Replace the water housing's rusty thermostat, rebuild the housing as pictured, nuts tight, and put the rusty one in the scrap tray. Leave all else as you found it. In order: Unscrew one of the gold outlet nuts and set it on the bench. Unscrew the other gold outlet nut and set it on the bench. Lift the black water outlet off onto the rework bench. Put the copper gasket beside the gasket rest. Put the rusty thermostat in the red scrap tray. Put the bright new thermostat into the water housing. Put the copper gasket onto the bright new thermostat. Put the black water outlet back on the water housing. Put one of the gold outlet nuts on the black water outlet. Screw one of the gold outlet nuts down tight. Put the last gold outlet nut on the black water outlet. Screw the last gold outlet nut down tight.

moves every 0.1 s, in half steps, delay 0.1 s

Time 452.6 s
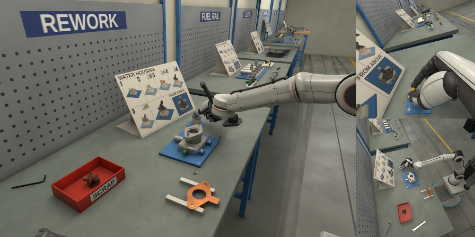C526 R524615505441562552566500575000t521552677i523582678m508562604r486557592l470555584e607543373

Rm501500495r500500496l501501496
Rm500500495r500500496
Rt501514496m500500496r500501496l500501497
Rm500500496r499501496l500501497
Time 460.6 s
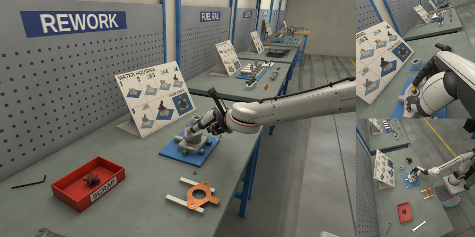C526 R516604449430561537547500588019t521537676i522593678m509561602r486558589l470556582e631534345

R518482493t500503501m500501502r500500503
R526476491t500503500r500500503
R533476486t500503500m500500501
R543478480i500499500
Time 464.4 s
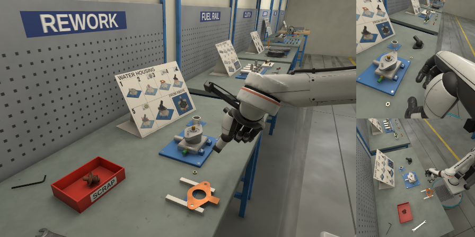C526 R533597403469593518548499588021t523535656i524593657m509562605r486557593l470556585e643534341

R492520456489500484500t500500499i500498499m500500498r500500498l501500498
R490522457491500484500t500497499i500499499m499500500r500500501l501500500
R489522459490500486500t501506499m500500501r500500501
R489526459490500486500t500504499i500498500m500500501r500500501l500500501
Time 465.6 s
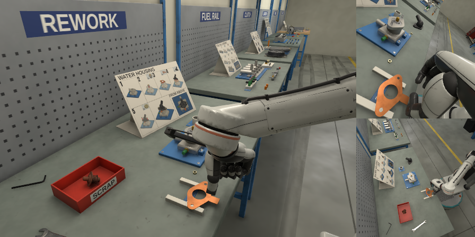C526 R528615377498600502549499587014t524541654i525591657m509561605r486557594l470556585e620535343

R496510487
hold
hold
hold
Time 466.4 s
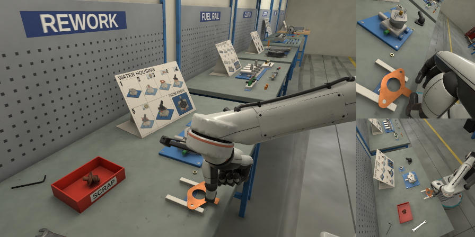C526 R527619374500600500549500587015t524541654i525592656m509562605r486557594l470556585e617535343

R504540503
R504534501
R502522500
R502508500
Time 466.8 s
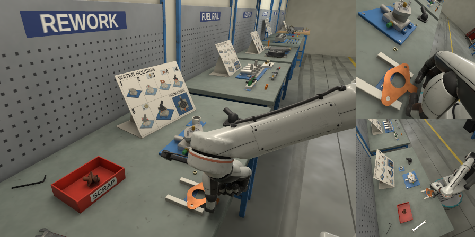C526 R527627374500600500548500588015t524541654i525592656m509562605r486557594l470556585e615535343

hold
hold
Rt500503500i500497500
Rt500505500i500495500
R502500500
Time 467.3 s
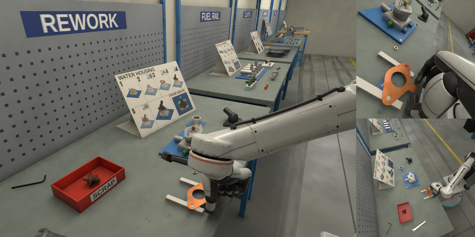C526 R527628374500600500548500588013t524542654i525591657m509562605r486557594l470556585e615535343

Rt500503500i500495500
Rt500502500i500495500
Ri500495500
Rt500502500i501495500
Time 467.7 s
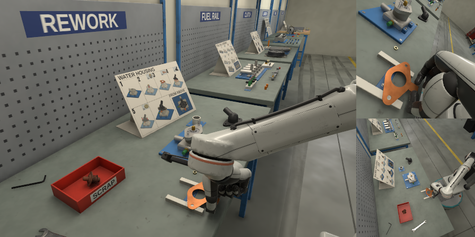C526 R527628374500600500548500588006t524546655i525585657m509561605r486557594l470556585e615535343

Rt501501499i501497498
Rt501503498i501497497m500500498r500500498l500500498
Rt501505498i501495498m500500497r500500497l500500497
Rt500504499m500500497r500500496
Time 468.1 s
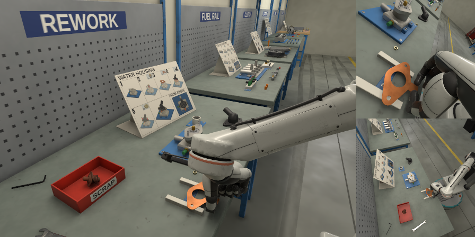C526 R527628374500600500548500588005t525547654i526584656m509562603r486557592l469556583e615535343

Rm500500498l501501498
Rm500500498
R502496500
R502484500
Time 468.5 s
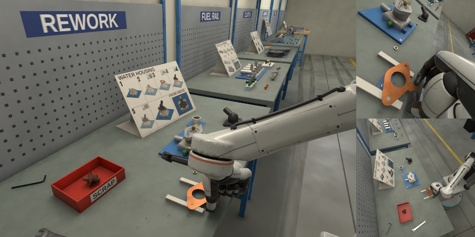C526 R527628374500600500548500588005t525546655i526583657m509562601r486557590l470556581e615535343

R502470502
R501454504
R502446509
R503446525
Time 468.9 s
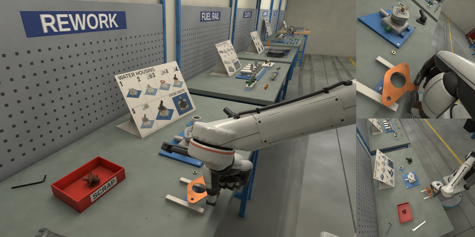C526 R527619375500600500548500588005t524546655i526583657m509562600r486557590l470557581e617535343

R505450546
R508452567
R510452583
R513454592
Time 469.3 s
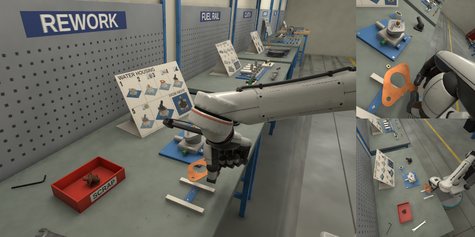C526 R529608389500600500548500588004t524546655i526583657m509562600r486557590l470557581e619535345

R511458594
R511466594
R512476598
R513486600502502500500
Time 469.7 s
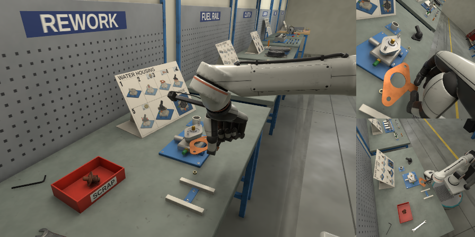C526 R531600410500600499548501588004t524546655i526583657m509562600r486557590l470557581e618535348

R513494600
R511498594
R510498583
R508498565
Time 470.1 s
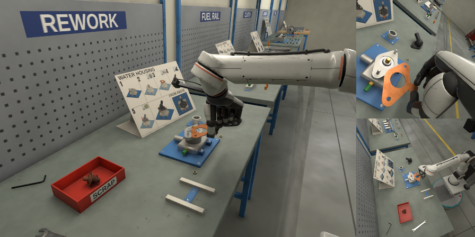C526 R533600431501600499548501587004t524546655i526583657m509562600r486557590l470557581e614536353

R507498540
R503498517
hold
hold
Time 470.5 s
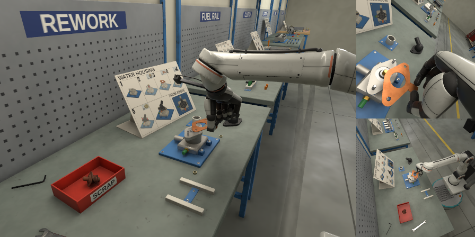C526 R534599436500600499549501587004t524546655i526583657m509562600r486557590l470557581e612537355

hold
hold
R492502511502500500500
R484504521502502500500t501505498i500497498
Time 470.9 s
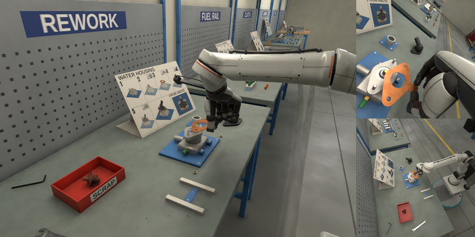C526 R534599436500600500549500587004t524546655i526583657m509562600r486557590l470557581e612537355

R478506528502504500500
R476506530
R481510523502502500500
R487514514
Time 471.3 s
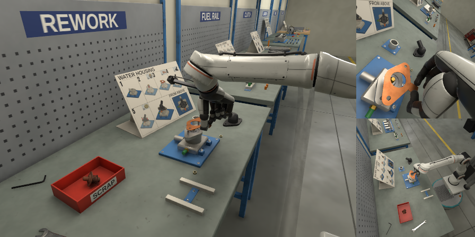C526 R529601443501600501550499586004t524547655i525583657m509562600r486557590l470557581e606539359

R495514505
R500512500
R502510498
R502508498502500500500
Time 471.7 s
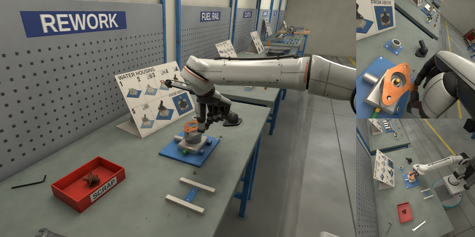C526 R527605444501600502551498586004t524547654i525584657m509562600r486557590l470557581e604540360

hold
R502500500
hold
hold
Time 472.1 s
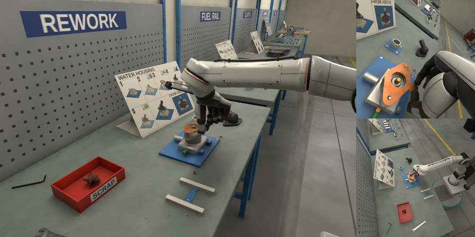C526 R527606444501600502551498586004t524547654i525584657m509562600r486557590l470557581e604540360

R502506498
R502514498
R502516500
R502514500t501502499
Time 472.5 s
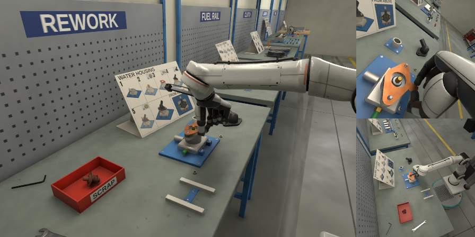C526 R527608444501600502551498586004t524547654i525584657m509562600r486557590l470557581e604540360

Rt500501500i500499500
Rt500499500i500501500
R502498498t500499500i500502500
Rt500498500i499503500
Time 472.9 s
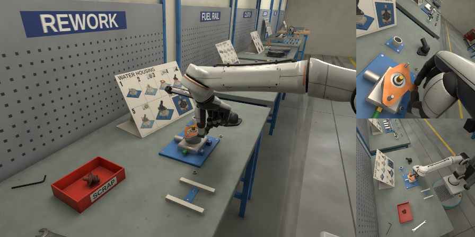C526 R527609444501600502551498586005t524547654i525584657m509561600r486557590l470557581e604540360

Rt500497500i499503500
Rt500495500i499506500m500500501r500500501l500500501
Ri500504499m500500503r500500502l500499502
Rt501499500r500500503
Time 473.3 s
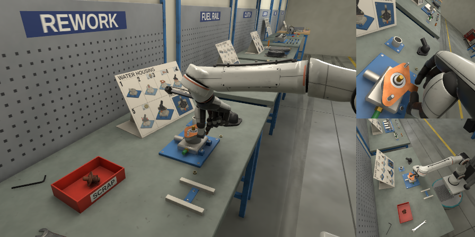C526 R527610444501600502551498586012t524542654i525590657m509561601r486557591l470556582e604540360

Rm500500503l500499502
R502496500m500500503r500500502
R502486500l500500501
R504474499
R512462500
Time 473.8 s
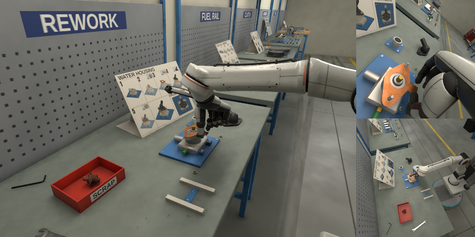C526 R527608444501600502551498586012t525543654i525591656m509561605r486557593l469555584e604540360

R522456502
R532452502
R538452503
R534458504
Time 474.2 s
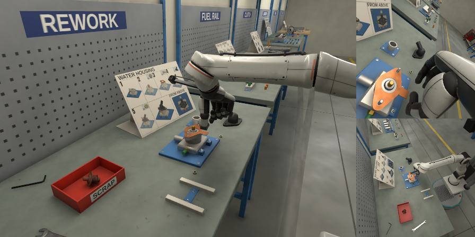C526 R531600444500600502551498586012t525543654i525591656m509561605r486557593l469555584e607539359

R522472502
R510486500
R504496499
hold
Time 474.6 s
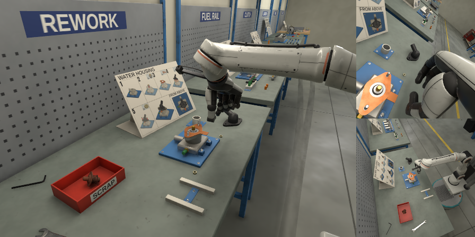C526 R536593445500600503551498586012t525543654i525591656m509561605r486557593l469555584e611538357

hold
Ri500500501
Rt500496506i498506508
Rt499481518i496523519
Rt498459522i496544520
Rt499453515i499544511
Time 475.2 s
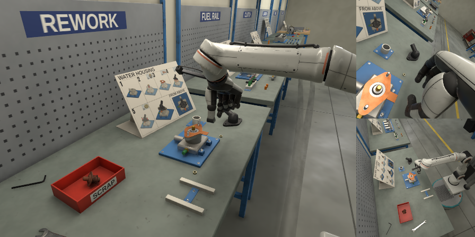C526 R536593445501600502551498586044t524524672i521616676m509561606r486557593l469555584e611538357

Rt499463504
Rt499481498i501514497
Rt498491498
hold
